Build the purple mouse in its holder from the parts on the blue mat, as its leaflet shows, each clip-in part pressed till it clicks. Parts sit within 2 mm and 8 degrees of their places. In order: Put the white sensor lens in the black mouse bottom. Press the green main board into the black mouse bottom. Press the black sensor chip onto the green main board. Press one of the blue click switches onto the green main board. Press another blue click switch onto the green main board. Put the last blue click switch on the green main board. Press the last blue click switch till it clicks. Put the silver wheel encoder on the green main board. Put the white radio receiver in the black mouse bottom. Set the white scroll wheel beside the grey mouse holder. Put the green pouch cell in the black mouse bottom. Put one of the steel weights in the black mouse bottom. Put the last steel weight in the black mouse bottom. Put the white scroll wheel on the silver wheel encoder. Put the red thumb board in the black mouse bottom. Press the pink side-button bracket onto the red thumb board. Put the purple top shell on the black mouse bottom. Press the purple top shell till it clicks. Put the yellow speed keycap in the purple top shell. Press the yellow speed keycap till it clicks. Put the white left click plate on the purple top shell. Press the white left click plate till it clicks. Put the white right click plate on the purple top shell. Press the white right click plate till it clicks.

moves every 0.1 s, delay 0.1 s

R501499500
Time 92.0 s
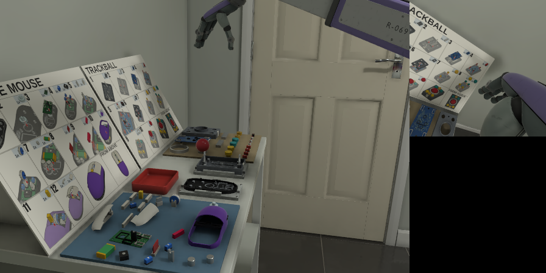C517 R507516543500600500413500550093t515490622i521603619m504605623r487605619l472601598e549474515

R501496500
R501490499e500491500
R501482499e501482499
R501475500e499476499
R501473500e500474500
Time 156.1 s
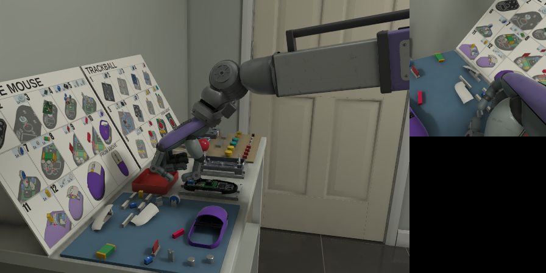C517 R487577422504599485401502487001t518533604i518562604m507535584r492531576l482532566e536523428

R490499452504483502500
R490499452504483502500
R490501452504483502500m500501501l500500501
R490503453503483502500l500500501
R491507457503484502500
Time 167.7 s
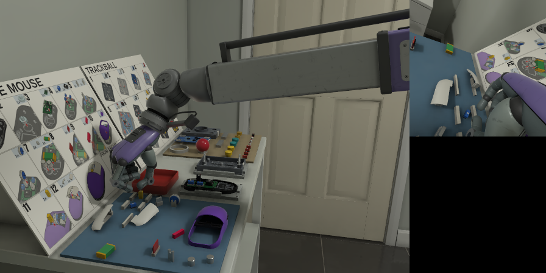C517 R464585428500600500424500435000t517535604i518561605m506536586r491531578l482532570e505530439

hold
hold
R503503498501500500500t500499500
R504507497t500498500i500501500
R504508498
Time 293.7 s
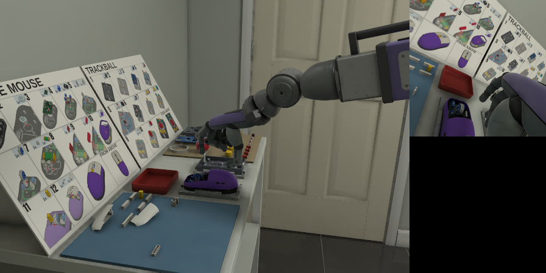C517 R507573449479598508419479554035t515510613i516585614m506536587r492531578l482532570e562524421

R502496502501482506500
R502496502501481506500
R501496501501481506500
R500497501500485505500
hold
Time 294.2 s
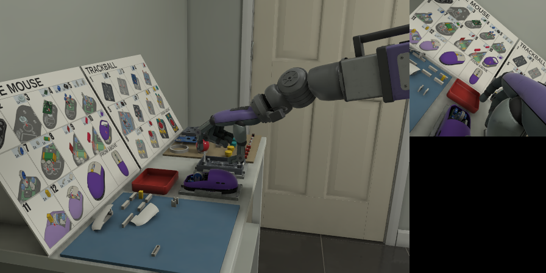C517 R506571450468595502408468525035t515510613i516585614m506536587r492531578l482532570e569526431

hold
R501499499
hold
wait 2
Rt514507503i500509500m499503506r500500501
Rt541526500i502525498m498525528r498506515l499501505
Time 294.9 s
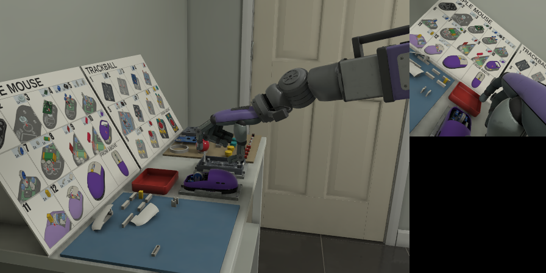C517 R506571450467594500408467522035t516511613i516585614m506536587r492531578l482532570e569526433

Rt553547488i507544487m497572534r493546539l491519525
Rt539563471i510542480m499596509r492585529l480556529
Rt506565463i508523486m500582482r494592499l480574510
Rt486547471i504509492m501543476l486564486
Rt484525484i502504495m501510492r500524485l496529486
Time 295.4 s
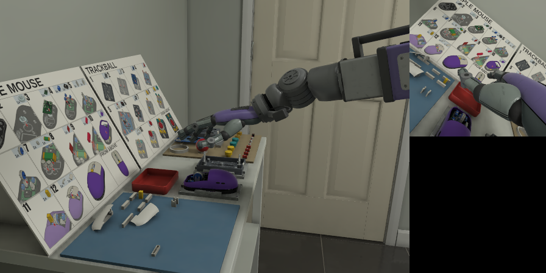C517 R506571450467594500408467522035t572587583i525635597m504640607r483623609l461597599e569526433

Rt492506497i498494506m500493506r500508493l500508493
Rt495488509i492466524m499464520r500485510l501498502
Rt489473514i491434527m500418510r503438518l505470515
Rt478461509i495426514m502408482r506411497l513435506
Rt469459496i499452501m502435467r507422470l517428483
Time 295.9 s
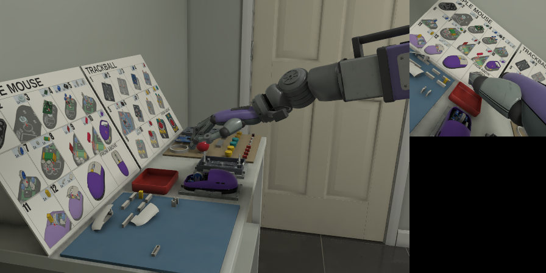C517 R506571450467594500408467522000t551582587i517588623m504582622r485593618l464595600e569527433

Rt477472492i501480497m502474475l511453474
Rt486483494i500494499l509482477
Rt494494497m500497494r501496492l505496492
R501500500t498499498r501497493l502498494
R500504500t498498499i501496499m500499497
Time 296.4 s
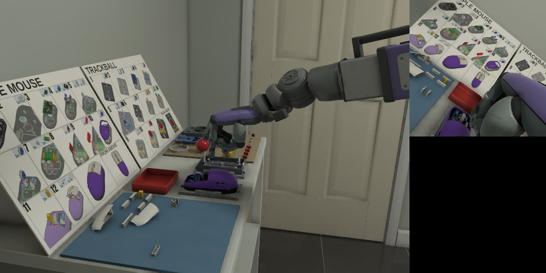C517 R506571450467594500408467522000t523546581i517553620m506537589r491533582l480533574e569526433

R500509500t498499499
R500512500501499500500
R500512500
R501509500
R501506501
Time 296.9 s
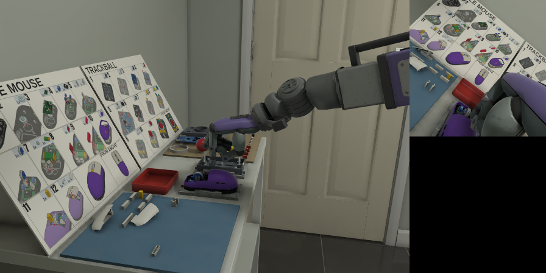C517 R506576450467594501408467521000t521545580i518550619m506536587r491531578l480532571e569530433

hold
hold
hold
R501501500
R501503500
R501505500
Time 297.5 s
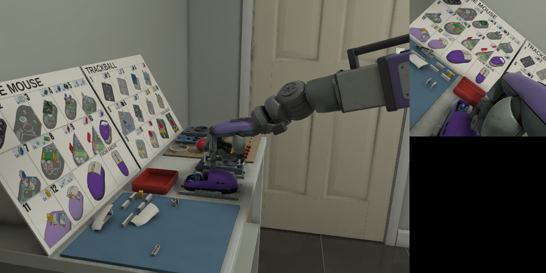C517 R506578450467594501408467521000t521545580i518550619m506536587r491531578l480532571e569532433

R501505500
R501507500
R500509500
R500511500i500498499
R499513500i500497499
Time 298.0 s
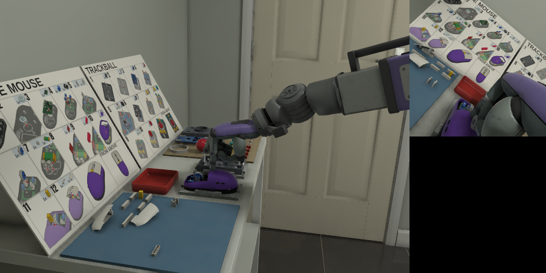C517 R506579450466594501408467521000t521545580i518552620m506536587r491531578l480532571e569533433

R499516501i500497499
R499501501500500500500i501494498
R498501501500500499500i500495499
R498502501
Ri500497499
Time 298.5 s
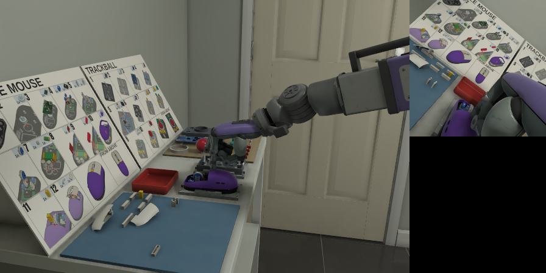C517 R506579450465594501408466521000t521545580i518550619m506536587r491531578l480532571e569533433

hold
hold
R500500500
R500499500
hold
hold
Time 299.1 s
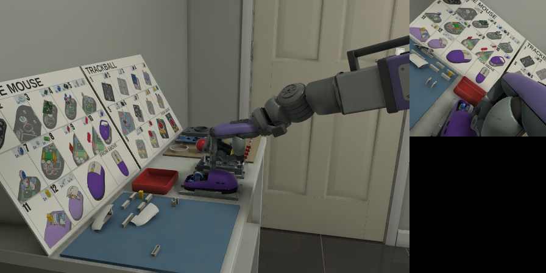C517 R506578450466594501408467521000t521545580i518549619m506536587r491531578l480532571e569533433

R501501500
R501503500
R501505500i500499500
R501508500
R501510500
R500512500500499499500
R499514501
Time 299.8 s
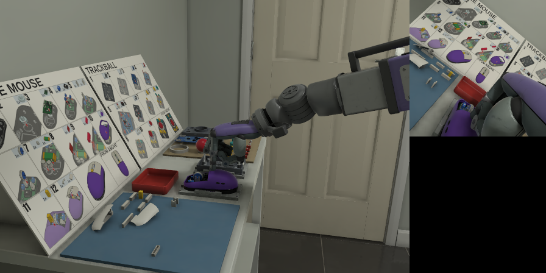C517 R506579450465594501408466521000t521545580i518551620m506536587r491531578l480532571e569534433

R499517501
R499519501i500496499
R498501501500500499500i501495498
R498502502500500500500i501494498
R499503501
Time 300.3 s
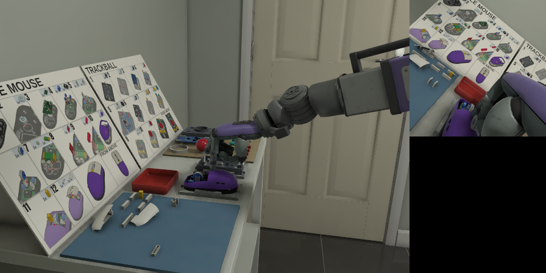C517 R507578450465594501408465521000t521545580i517552620m506536587r491531578l480532571e569534433

Ri501495498
Ri501495498
hold
R500502501i500496499
R500500501
R501499500i501496498
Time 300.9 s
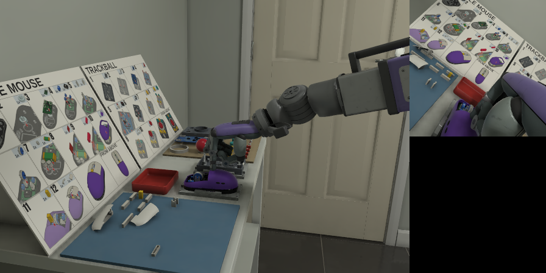C517 R506578450464593501409465521000t521545580i518550619m506536587r491531578l480532571e569534433

R501499500
Ri500496499
Ri499500500
hold
R501496500
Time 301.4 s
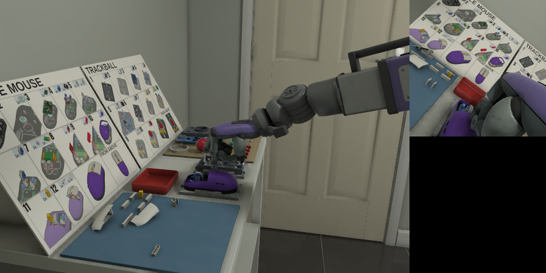C517 R506578450465593501409465521000t521545580i518546618m506536587r491531578l480532571e569533433

R501490500500500499500
R501484500499500498500i500501500
R500482500i500502501
R500485501500500499500
R501492500
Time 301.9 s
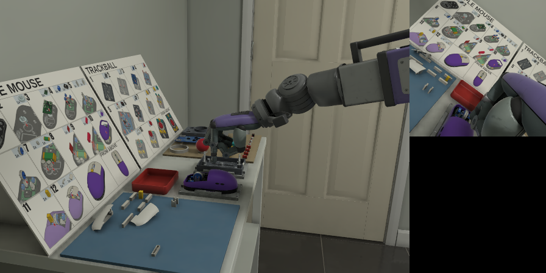C517 R506574450466594500408467521000t521545580i518549619m506536587r491531578l480532571e569528433

hold
hold
hold
Rt499500502i499502501
Rt499499511i498514503
Rt496482533i497533503
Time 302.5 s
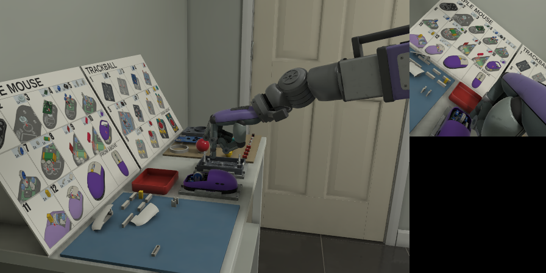C517 R506571450467594500408468521000t521545581i517552620m506536587r491531578l480532571e569526433

Rt495461539i498544500l501500500
Rt496451527i500538496
Rt498463510l501500500
Rt499479501
hold
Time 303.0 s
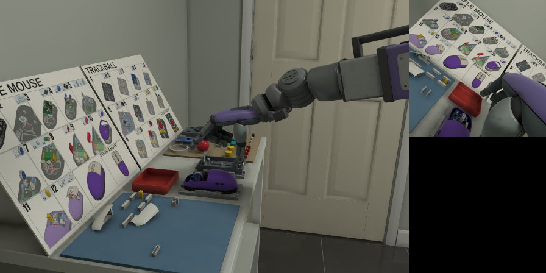C517 R506571450467594500408468521059t516496623i516602619m506537587r492531578l481532571e569526433

hold
Rt503501500i500502499
Rt529520502i502506498m499508514r499501504l501501501
Rt554549491i506521489m498542535r497518527l499504511
Rt553575472i508529481m498581528r493565539l487534531
Rt520585456i508525480m499599493r493594517l480570521
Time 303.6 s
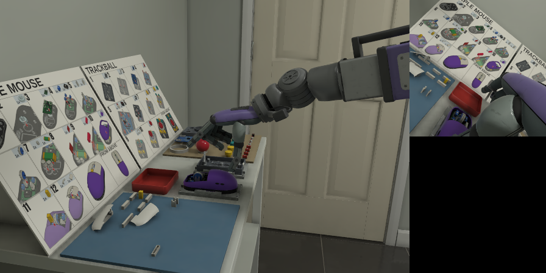C517 R506571450467594500408468521056t547510623i518613615m505549606r490535588l481533574e569526433

Rt485568460m500569477r495582490l478576497
Rt476537479l489550483
Rt490510495m501502498l496517488
Rt497495505i495484514m500483513r500502498l498505495
Rt494481511i491453527m499440522r501468517l501488509
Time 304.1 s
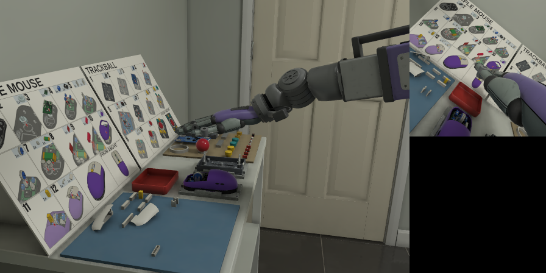C517 R506571450467594500408468521026t560601576i526638595m504646601r483635600l459615587e569526433

Rt483468511i492426523m500412502r505421510l509452516
Rt472459501i497433508m502418477r507411486l518429501
Rt472464493m503454471r506436466l519435474
Rt481476494m502481477l506464472
Rt490489495i501494498l506487481
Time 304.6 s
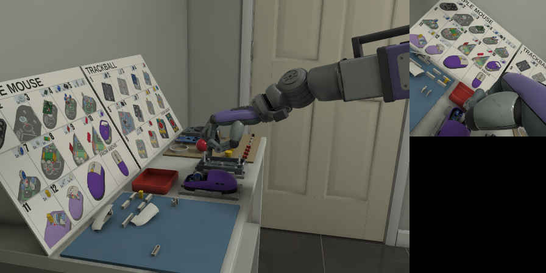C517 R506571450467594500408468521000t532557585i517555621m505543599r490541596l474545591e569526433

Rt496497497m500497493r501496492l504497493
R500501501t498498498r501498493
R500506501m500499498
R501510500r500500498
R501512500
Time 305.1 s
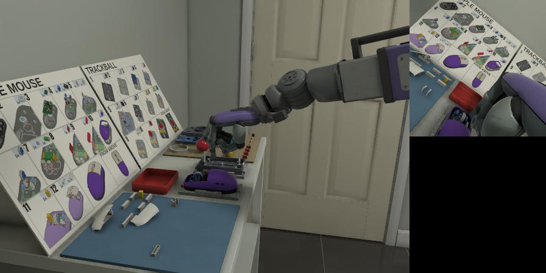C517 R506572450467594500408468521000t522546580i518550619m506537588r492532578l480532571e569527433

R500511500
R500508500
R501505500
R501504500
R501503500
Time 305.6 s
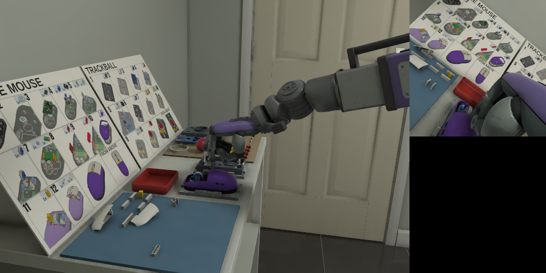C517 R506577450467594500408467521000t522545580i518550619m506537588r491532578l480532571e569532434

hold
R501500500
Ri499503501
hold
R501501500
R501504501
R501506501
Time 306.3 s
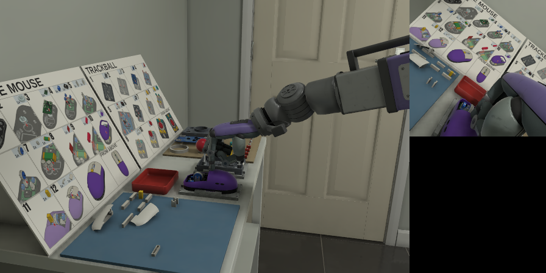C517 R506579450467594500408467521000t522545580i517552620m506537588r491532578l480532571e569533433

R500508501
R500510501
R499512501i501495498
R499512501
R499513501i501494498
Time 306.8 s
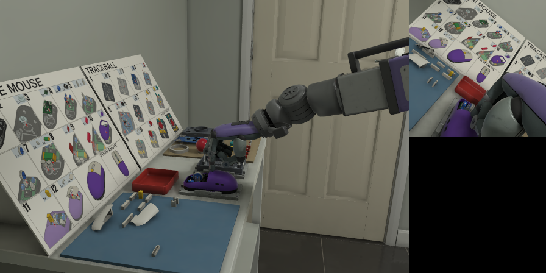C517 R507579450466594501408466521000t522545580i517553620m506537588r491532578l480532571e569534434

R499514501
Ri501493497
Ri501491497
Ri502490496
Ri502489496
R499515502i502488495
R499515501i502487495
R499515501500500498500i502486494
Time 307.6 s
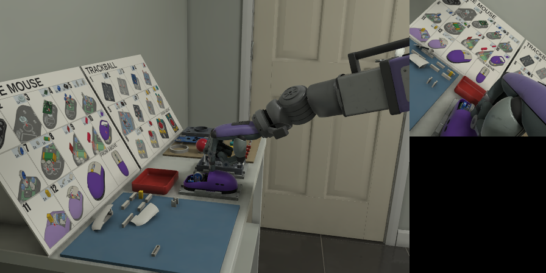C517 R506579450465594501409466521000t522545580i517552620m506537588r491532578l480532571e569534434

Ri503485494
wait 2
R499512501i502487494
R499509501i503486494
R499506501i503486494
R500503501i503484493
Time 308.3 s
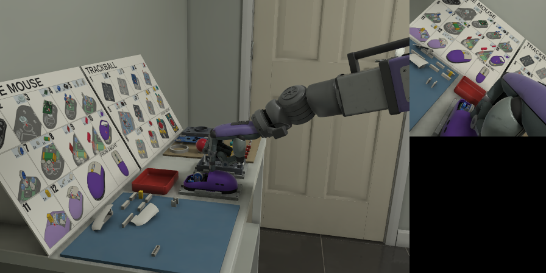C517 R506579450465594501408466521000t522545580i518551619m506537588r491532578l480532571e569534434

R500500501i503486494
R501496500i503487494
R501486500t499500500
R501477500i501497498
R501481500i499503502
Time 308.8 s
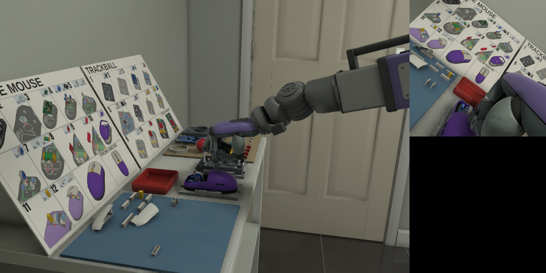C517 R506577450467594501408467521000t522545580i519540615m506537587r491532578l480532571e568531434

Ri499506503
R500499500i498507503
hold
Ri499503501
hold
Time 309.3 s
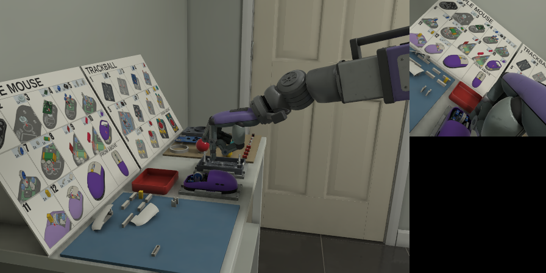C517 R506572450467594501408467521000t521545580i518548619m506537587r491532578l480532571e569527433

Rt500500502i500504501
Rt499498513i498516503
Rt496480535i497534503
Rt494458538i498544499l501500499
Rt495449525i500536495l502501499
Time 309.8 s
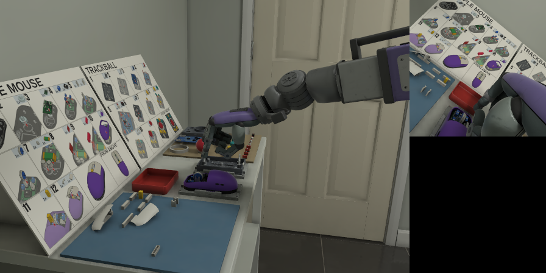C517 R506572450467594501408467521005t519536606i515575623m506537587r491532578l480532571e569527433

Rt498467508
Rt499482500i500508498
hold
hold
R488499497499500495500t500502500i500498501
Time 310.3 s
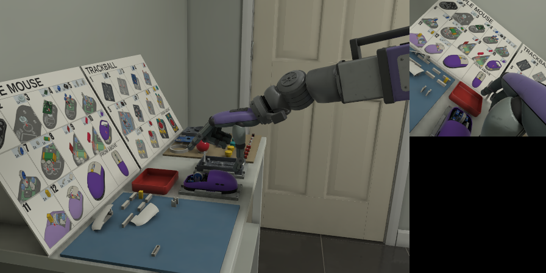C517 R506572450467594501408467521065t515490622i515604618m506536587r491532578l482532570e569527433

R474499493499500491500t500506500i500495501
R463499490499499488500t500509500i500493502
R459499488499499486500t500510500i500492502
R456499487499499484500t500509498i500492502
R455499487499499484500t500511491i500490496
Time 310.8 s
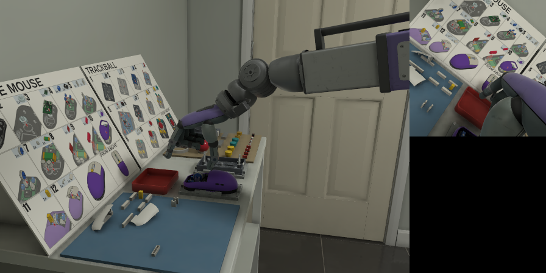C517 R490572445486599498403487521050t515501622i515595621m506536587r491532578l482532570e550523432

R456505488499499484500t500511487i500490490
R460511489499499485500t501509488i501490485
R468517491499500487500t501508492i501490488
R477520493499500490500t501509495i501490494
R486518496499499492500t501510497i501490498
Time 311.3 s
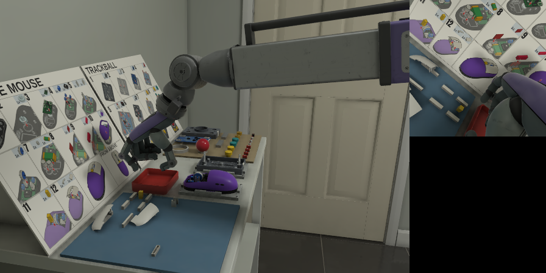C517 R470578439514599496403514520025t516517607i516578606m506536587r491532578l482532570e516520430

R492513497500499494500t501510498i501491499
R497507499t501510499i502490499
Rt501508499i501495499
Ri500495499
Rt500495499i500498499
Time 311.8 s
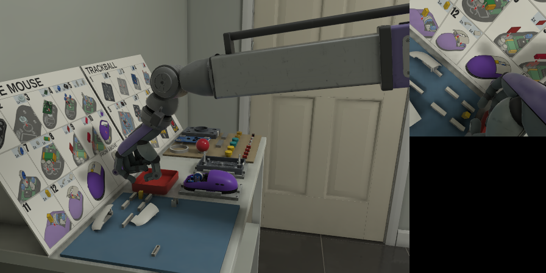C517 R467583438521598496404521519005t518531604i518565605m506536587r491532578l482532570e507524430

R501499500t500497499i501495498m500499497r500499497l501499498
Rt499499500i500498500m500500501r500499500l500500501
Rt500503501m500500501r500500501
Rt500504501
R501500500t500501499i500498499r500500499l501500500
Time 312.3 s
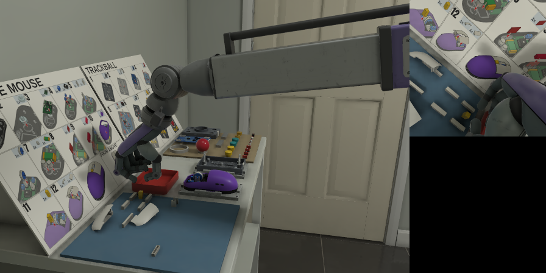C517 R467584438521598496404521519003t518531604i518562604m506536587r491531578l481532571e507524430

R501503498t500503498i501496498m500499497r500499496l501500497
R501507496t500499500i500500501m500501500r500500499l501500500
R501509497t500501501i500502501m500501501r500500501
R501509499
R501507500
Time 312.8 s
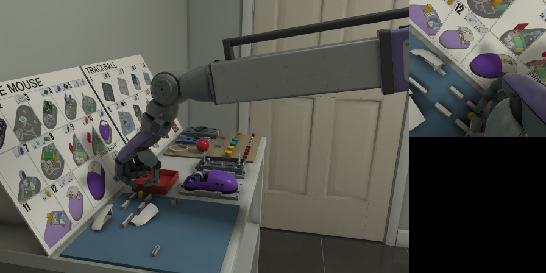C517 R467587437520598496404521519001t518533604i519561605m506536586r492531578l482532570e507527429

R501504500
R501503500
hold
R501500500
hold
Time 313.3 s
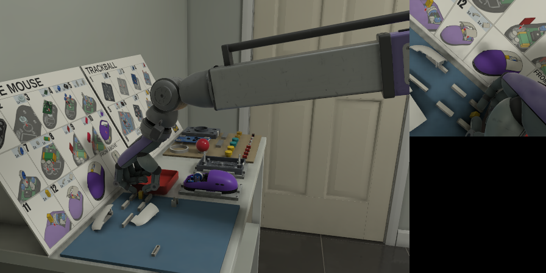C517 R467590437521598496404521519000t518534604i519562604m506537587r492531578l482532570e507530429

hold
hold
R502498500
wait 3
Rt500503500i500497499
Rt500505500i500495499
hold
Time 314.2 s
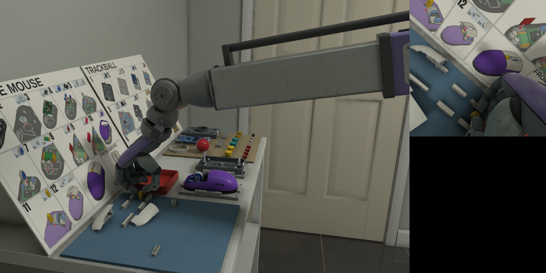C517 R467589437520598496404521519000t518535604i519560604m506537587r492531578l482532570e507530428

Rt500503500i501496499
Rt500498500i501496499
Rt500498499i500499499
Rt500502498i500498499m500499497r500499497l501500498
Rt501505498i501497498m500498496r500499496l501499496
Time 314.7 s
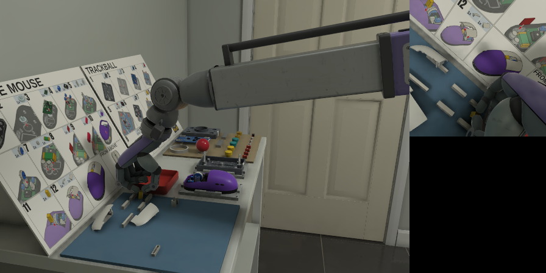C517 R467589437520598496404521519000t517536604i519555603m506537587r492531578l482532570e507530428

Rt501505498i501496498m500498496r500499496l502499496
Ri501496498m500498496r500499496l502499496
R501497500500501500500m500498496r500499496l502500496
R501494501500503500500t500505498i500496498m500499496r500499496l501499496
R501488501500506500500t500505497i500496498m500499496r500499496l501499496
